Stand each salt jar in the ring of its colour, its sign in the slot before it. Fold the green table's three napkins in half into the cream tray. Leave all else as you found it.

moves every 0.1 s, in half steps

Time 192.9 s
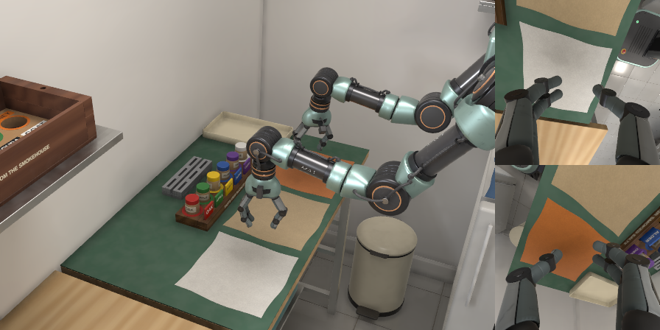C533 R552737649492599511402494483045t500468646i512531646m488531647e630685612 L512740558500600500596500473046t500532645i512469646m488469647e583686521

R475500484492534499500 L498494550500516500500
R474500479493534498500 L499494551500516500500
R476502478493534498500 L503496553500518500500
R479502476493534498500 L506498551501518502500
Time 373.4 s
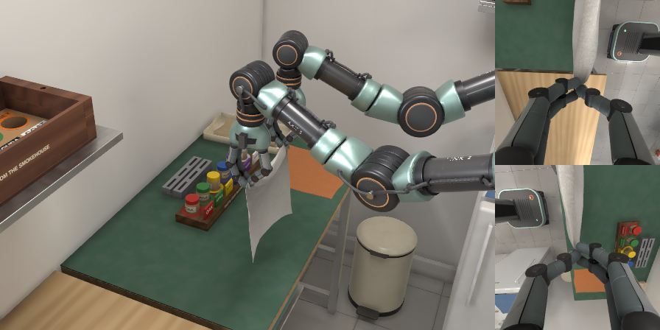C533 R524681562499600500410499544000t500496642i512506645m488505645e598650542 L503681519498600501590502456000t500507642i512497645m488495645e565650475

hold
R504496499
L503496498
hold
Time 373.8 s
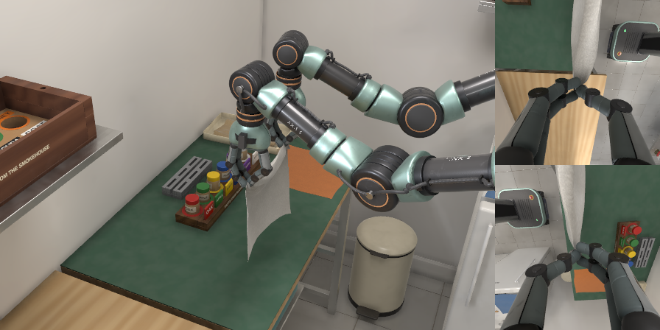C533 R525682563499600500410499544000t500496642i512506645m488505645e598650542 L503681519499600501590502456000t500507642i512497645m488495645e565650475

hold
hold
hold
hold
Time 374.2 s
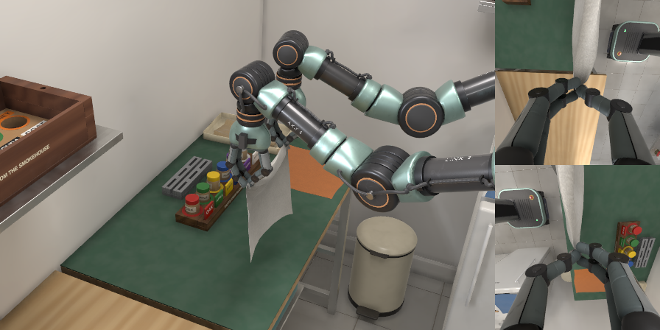C533 R525682562499600500410499544000t500496642i512506645m488505645e598650541 L503681519499600501590502456000t500507642i512497645m488495645e565650475

hold
hold
hold
hold
hold
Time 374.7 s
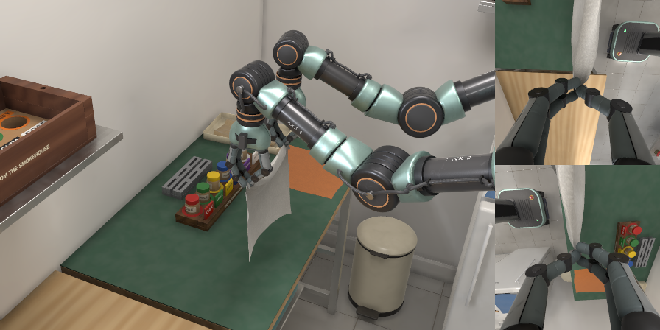C533 R525681562499600500410499544000t500496642i512506645m488505645e598650541 L503681519499600501590502456000t500507642i512497645m488495645e565650475

B501499499
B505497497
B511494494
B518491490
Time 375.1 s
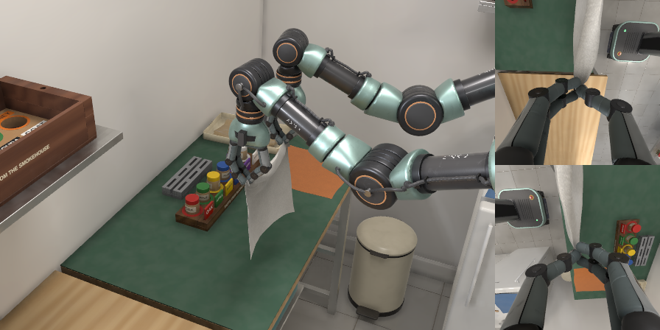C533 R524681565499600500411499545000t500496642i512506645m488505645e597650544 L502681522498600501589502455000t500507642i512497645m488495645e564650478

B524488486
B530484482
B536481479
B540479477
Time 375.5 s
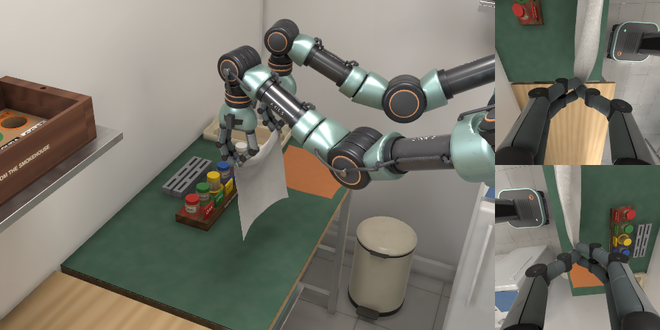C533 R520682585499600500413499550000t500496642i512506645m488505645e593649557 L495681543499600501587502451000t500507642i512497645m488495645e557650493

B544476474
B548473471
B552471468
B554471467
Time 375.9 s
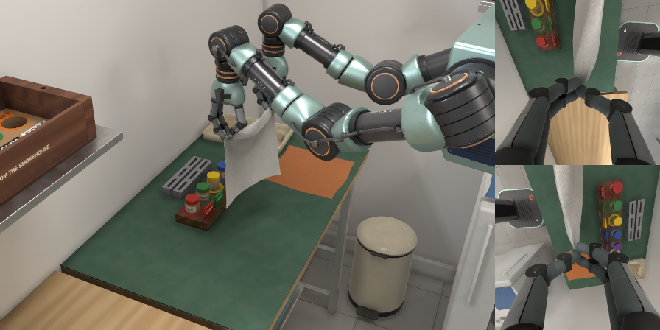C533 R517681614499600500418499557000t500496642i512506645m488505645e587650580 L489681575499600501582502444000t500506642i512497645m488495645e546650519

B557469466
B560467464
B560467464
B559467464
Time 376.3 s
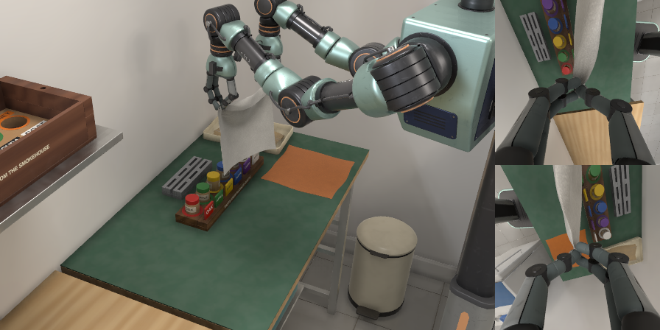C533 R516681647499600500423499564000t500496642i512506645m488504645e583650610 L485681610499600501577502436000t500506642i512497645m488495645e536650553

B559467464
B559467465
Rm500487494 B558468465
B556470467
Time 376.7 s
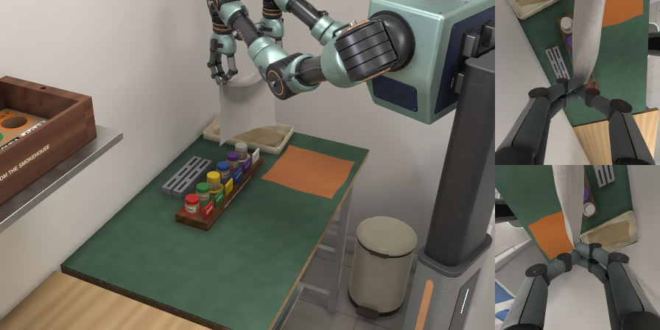C533 R520681683499600500430499571000t500496642i512506645m488504645e582650639 L484681650499600501570502429000t500506642i512497645m488495645e529650588

B554471467
Rt500516491i500485493 B551472469
B547474471
B543477475
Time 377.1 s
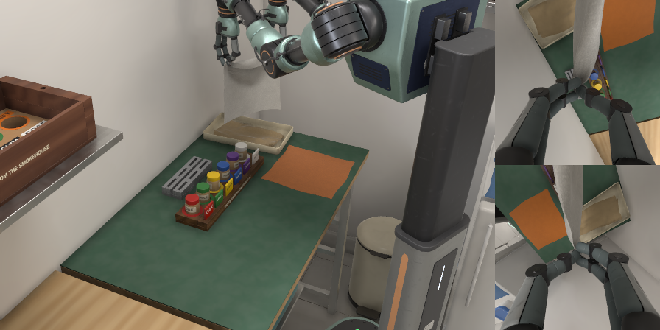C533 R526682718499600500437499578000t500496642i512506645m488504645e583650665 L487682688499600501563502422000t500506642i512497645m488495645e526650619

B538480478
B533482480
B527485483
B522488487
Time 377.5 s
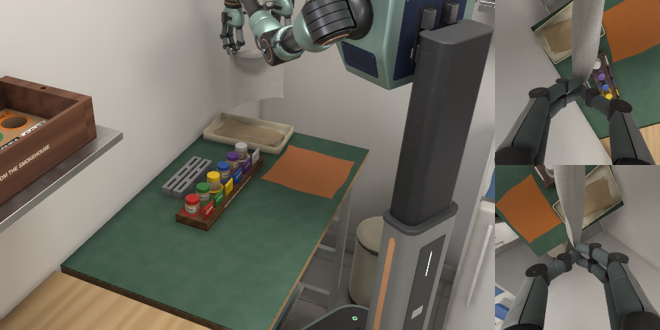C533 R531682737499600500442499581000t500496642i512506645m488504645e585650682 L491681709499600501559502419000t500506642i512498645m488495645e526651639

B516492491
R501496494 B510495494
hold
hold
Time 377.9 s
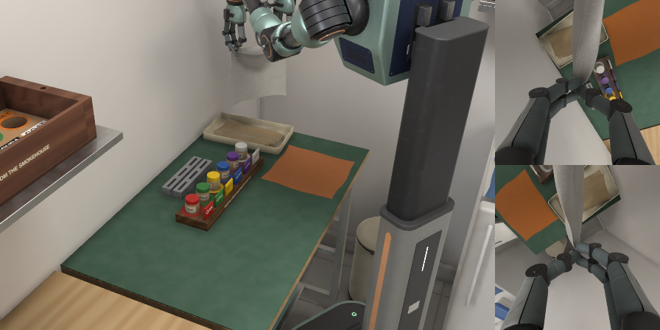C533 R532682742499600500443499582000t500496643i512506645m488504645e586650688 L492681715499600501557502418000t500506642i512498645m488495645e526651646

hold
hold
hold
hold
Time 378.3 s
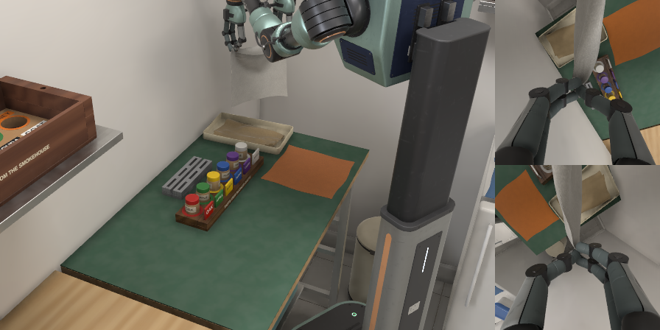C533 R532681741499600501443499582000t500496643i512506645m488504645e586650688 L492681714499600502557502418000t500506642i512498645m488495645e526650646

hold
hold
hold
hold
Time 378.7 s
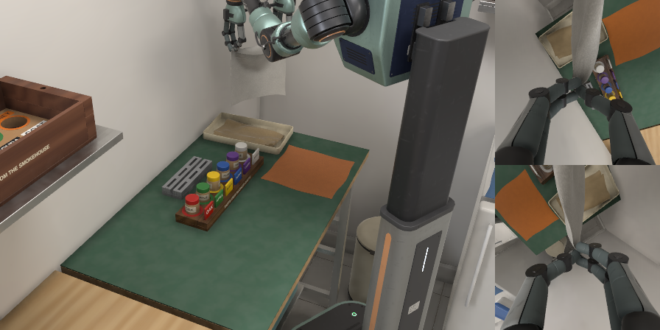C533 R532681742499600501443499582000t500496643i512506645m488504645e586650688 L492681714499600502557502418000t500506642i512498645m488495645e526650646

hold
hold
hold
hold
